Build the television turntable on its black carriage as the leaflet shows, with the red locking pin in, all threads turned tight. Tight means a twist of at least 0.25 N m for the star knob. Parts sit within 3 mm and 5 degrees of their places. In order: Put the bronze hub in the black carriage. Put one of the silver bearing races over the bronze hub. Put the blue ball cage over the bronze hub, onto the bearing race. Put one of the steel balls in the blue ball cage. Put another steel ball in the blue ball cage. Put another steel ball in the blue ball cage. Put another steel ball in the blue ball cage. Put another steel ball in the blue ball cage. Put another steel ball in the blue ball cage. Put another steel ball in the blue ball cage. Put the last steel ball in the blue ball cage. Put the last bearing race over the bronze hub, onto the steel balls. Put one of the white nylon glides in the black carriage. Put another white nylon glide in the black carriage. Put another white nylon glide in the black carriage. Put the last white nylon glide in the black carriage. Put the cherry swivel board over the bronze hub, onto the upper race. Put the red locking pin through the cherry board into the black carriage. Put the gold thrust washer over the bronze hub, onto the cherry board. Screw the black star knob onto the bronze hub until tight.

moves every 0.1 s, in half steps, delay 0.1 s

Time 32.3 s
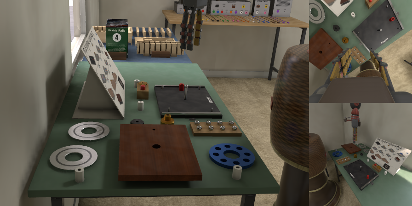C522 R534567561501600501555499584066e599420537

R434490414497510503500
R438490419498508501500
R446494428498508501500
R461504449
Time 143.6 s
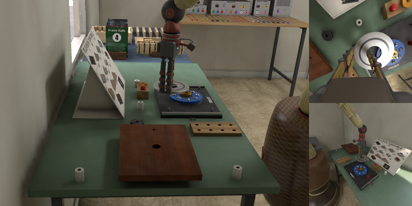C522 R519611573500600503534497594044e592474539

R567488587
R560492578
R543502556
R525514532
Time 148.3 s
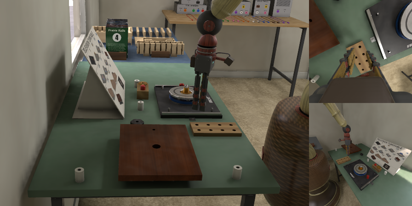C522 R546616540500600504533497594038e610466526

R526502393496498501500
R526504393
R528504394
R526504393494500500500
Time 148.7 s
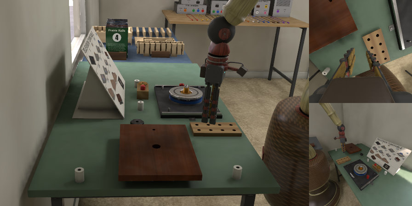C522 R551617517500600503532497595038e615465519

R528504391
R529504393496498498500
R529502393
R528502391494498500500
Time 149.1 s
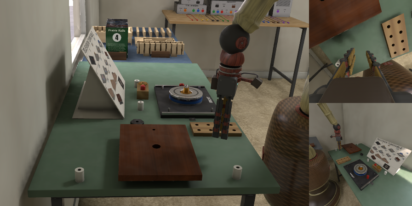C522 R557618495500600503531497595038e616465512

R528504394
R527504400
R523504411
R516512436
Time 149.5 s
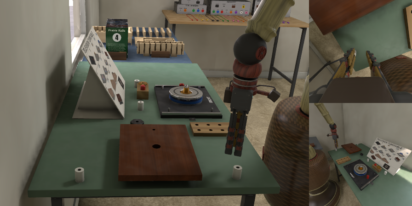C522 R562620474500600502530498595038e616466504

R510520465
R504514486
hold
R501498502497498500500
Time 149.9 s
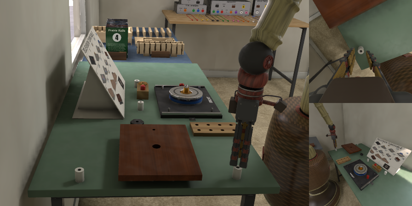C522 R563623467500600501530499595038e614468499

hold
Re491494492
R503496500
hold
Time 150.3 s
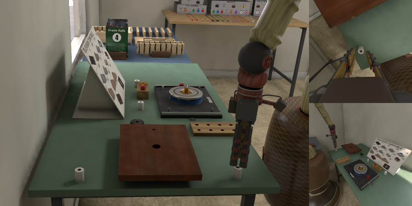C522 R563623467500600500530500596038e613468499

R501498502
R503512503
R503526503
R503534503
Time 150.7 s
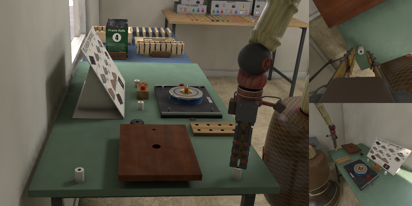C522 R564625467500600500530500596038e612468499

R501532502
R503526503
R503518503
hold
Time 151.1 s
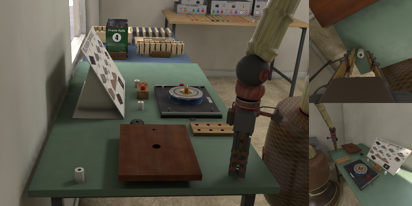C522 R563632467501600500530500596038e607472495

R503500500
hold
R503498500500500500475
hold
R501496502
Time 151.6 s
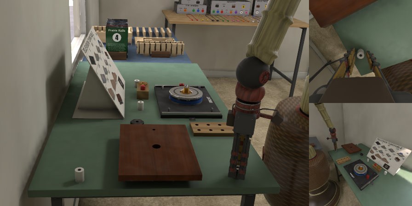C522 R563633467500600500530500596038e606473495

hold
hold
hold
hold
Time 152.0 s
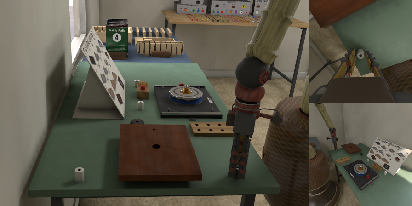C522 R563632467500600500530500596030e606473495

hold
hold
hold
hold
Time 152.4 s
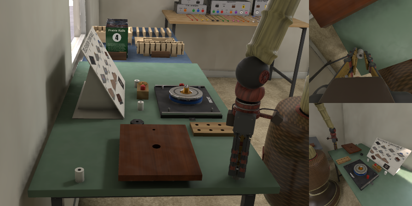C522 R563632467500600500530500596021e606473495

hold
hold
hold
R503496503
R504496505
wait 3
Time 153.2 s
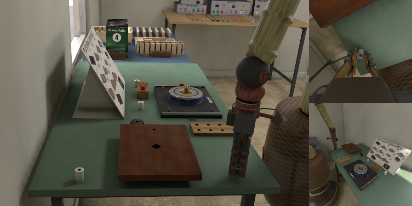C522 R564632468500600500530500596021e607472495

R501476507
R502458517
R500456543
R501468571
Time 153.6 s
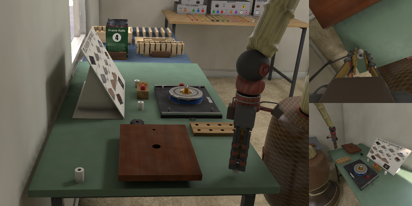C522 R563627470500600500529500596021e610470498

R499478596
R496484609
R497486616
R497486616504500502500
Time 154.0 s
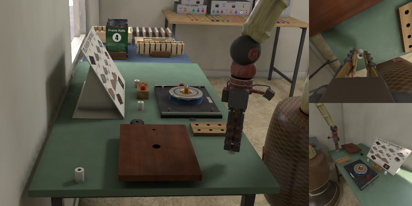C522 R563623490501600498530501596021e615466508

R499484618
R499484618
R499484618
R499486618
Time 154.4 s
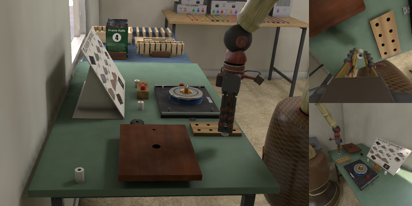C522 R562621514500600498529502596021e619464517

R499486618
R499486618
R499484618
R499484618
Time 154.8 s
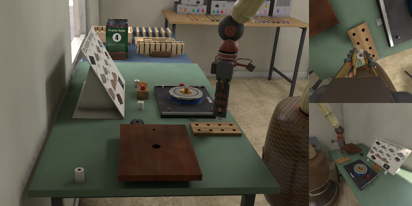C522 R562618537500600498530502596021e620464524

R499484618
R499486618
R499486612
R498490599
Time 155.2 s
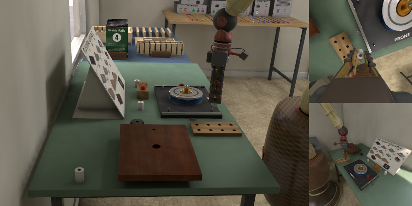C522 R561615561500600498529502596021e619464531

R501502571
R500514543504500499500
R500512518
hold
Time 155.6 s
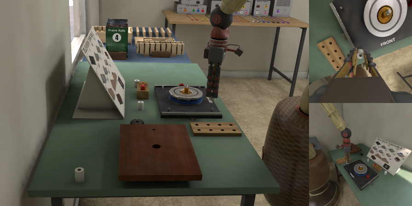C522 R561617574500600500530500596021e615466538

R502498499
hold
hold
hold
R500498500
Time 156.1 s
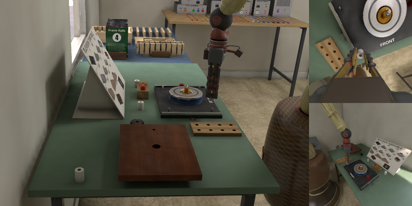C522 R561617574500600500530500596021e614466538

hold
hold
hold
R506514498
R509530495
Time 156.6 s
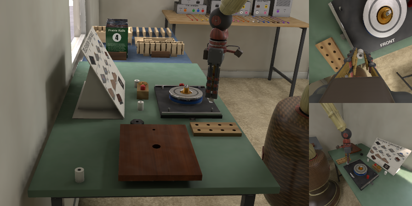C522 R560617574500600500530500596021e614466538

R510536496
R507530496
R506524498
R504520499
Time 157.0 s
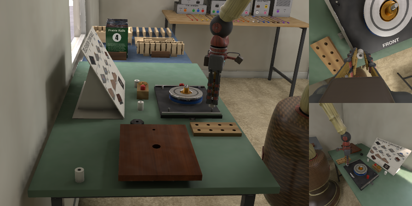C522 R562624574500600500530500596021e611469541

R501516502
R502516499
R502510499
hold
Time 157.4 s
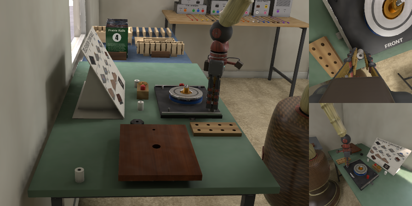C522 R562629574500600500530500596021e608471543

hold
R502498499500500500511
hold
hold
hold
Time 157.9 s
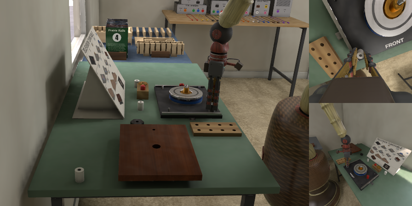C522 R562629574500600500530500596021e608471543

hold
hold
hold
hold
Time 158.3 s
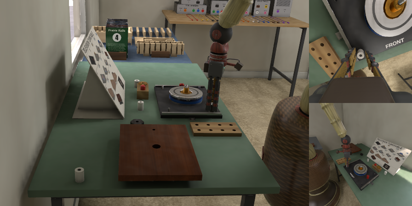C522 R562629573500600500529500596032e607471543

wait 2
R500472500
R496446495
R484428482
R473430465500500500506
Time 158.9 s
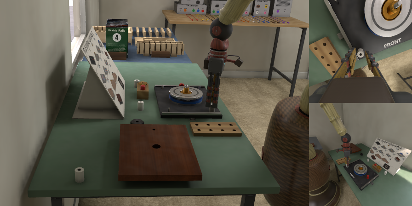C522 R561624573500600500530500596032e611469540

R451448447
R437472430
R428492420
R425500417
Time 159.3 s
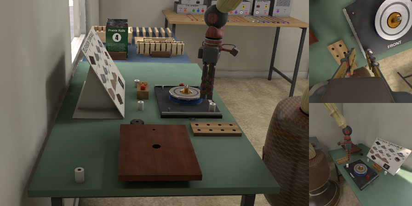C522 R552614563500600501530499596038e613465533

R425504417
R425504417497500503500
R425504417
R425504417
